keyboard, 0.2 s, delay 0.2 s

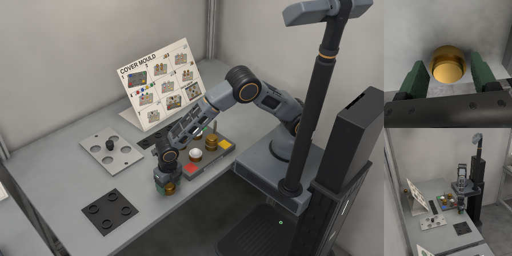R -82 1059 898, -1 100 0, 73 1 68, 66. Base. Camera 1967, 0 65 76, 100 -1 0

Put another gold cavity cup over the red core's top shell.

> a1 f2 x38
